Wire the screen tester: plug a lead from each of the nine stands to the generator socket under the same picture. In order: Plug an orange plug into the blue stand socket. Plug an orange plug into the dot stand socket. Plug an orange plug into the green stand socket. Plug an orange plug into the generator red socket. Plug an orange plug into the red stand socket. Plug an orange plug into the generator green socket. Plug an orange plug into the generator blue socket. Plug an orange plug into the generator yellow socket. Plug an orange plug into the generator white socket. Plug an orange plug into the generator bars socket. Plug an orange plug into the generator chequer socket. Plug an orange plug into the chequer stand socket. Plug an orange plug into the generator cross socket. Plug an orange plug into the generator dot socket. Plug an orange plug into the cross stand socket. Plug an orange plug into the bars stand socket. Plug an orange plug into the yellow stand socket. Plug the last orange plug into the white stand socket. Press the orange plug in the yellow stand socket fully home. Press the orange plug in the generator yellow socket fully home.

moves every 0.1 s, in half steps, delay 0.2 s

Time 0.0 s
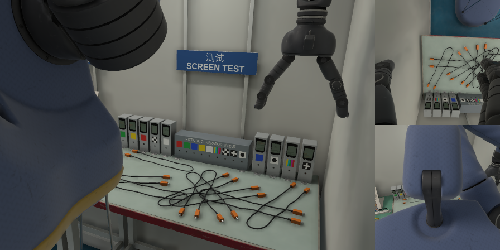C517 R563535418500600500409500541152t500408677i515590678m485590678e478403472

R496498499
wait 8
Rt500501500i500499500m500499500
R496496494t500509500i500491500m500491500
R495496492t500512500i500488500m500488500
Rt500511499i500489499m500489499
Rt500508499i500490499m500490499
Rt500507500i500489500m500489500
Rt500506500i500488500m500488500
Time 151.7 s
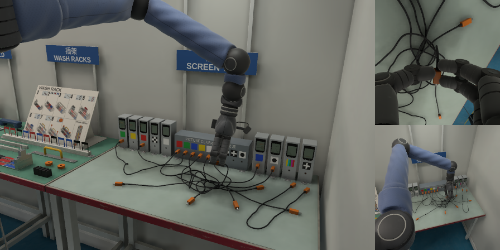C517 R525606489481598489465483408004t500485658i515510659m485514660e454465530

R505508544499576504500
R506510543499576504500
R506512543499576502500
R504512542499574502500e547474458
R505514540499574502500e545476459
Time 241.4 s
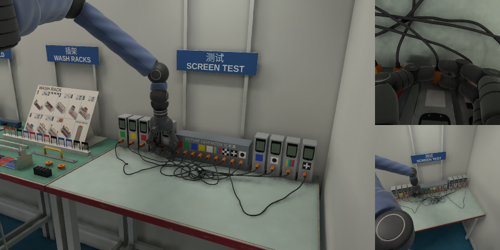C517 R471624559505599513407500536005t500485658i515510659m485513660e383469547

R507498515
hold
hold
R502496507
R498496499
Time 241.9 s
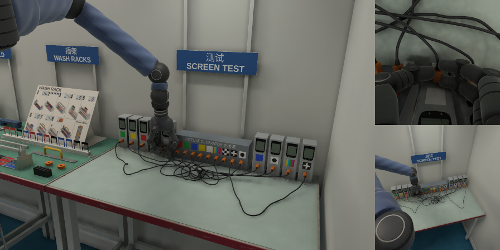C517 R471624560505599513406500535005t500485658i515510659m485513660e383469547

R497496497
R496496494
hold
hold
Rt500517489i500488493m500485492
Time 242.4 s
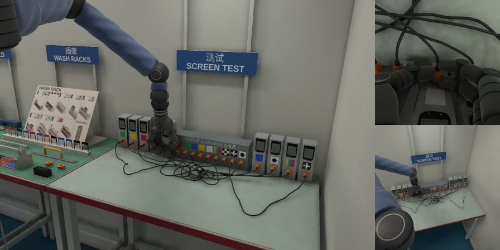C517 R471624560505599513406500535005t500485659i515510659m485513660e382468547

Rt500507494i500497497m500494496
Rt500496499i500507500m500505499
Rt500492501i500511501m500508500
Rt500492501i500512502m500509501
Ri500507501
Rt500499500i500502501
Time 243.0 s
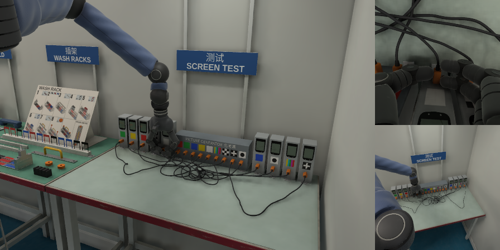C517 R470624559505599513406500535016t500479659i515518659m485518659e382468547

hold
R496490494i500499500
R492474487
R489452473
R481434457m500499500
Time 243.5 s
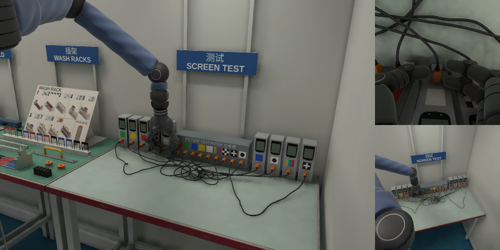C517 R470623558505599513406500535023t500477659i515522660m485522660e382467547

R474424442498500499500
R468418429
R466420424497500501500
R467426426
R471436432e485450482
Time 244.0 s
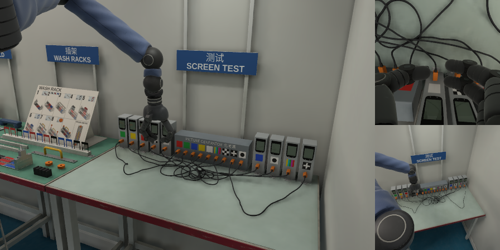C517 R464604544506599513407501536022t500477659i515522660m485522660e373451543

R474448442496500501500e489458483
R478460454e488470487
R484470467497500501500e495482492
R490480480
hold
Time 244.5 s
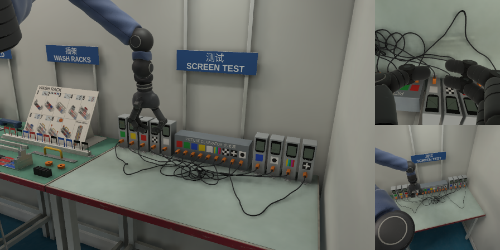C517 R458591529505599511406501535022t500477659i515522660m485522660e368440538

R499496497
hold
hold
R495480502
R489466513
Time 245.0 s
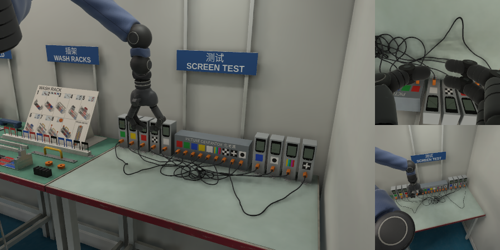C517 R457589527505599511406500535022t500477659i515522660m485522660e368439538

R473470535
R459486560
R448508579
R443528588503500499500e449528499
R443542588
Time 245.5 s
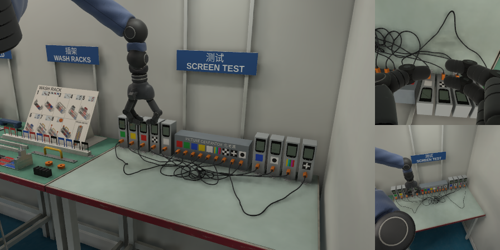C517 R451584537505599511407501535022t500477659i515521660m485522660e356437535

R444550584
R445560580504500501500
R451562578
R458564570
R464564557503500499500e495550513
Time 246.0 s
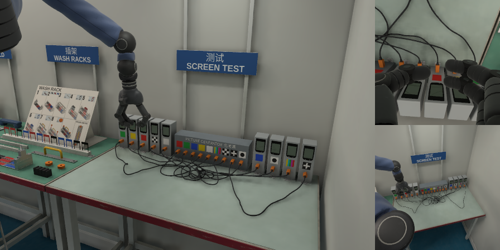C517 R436598561505599512407500536022t500477659i515522660m485522660e345449536

R474558542e500546513
R481550529
R489538517
R495528509
R499514502
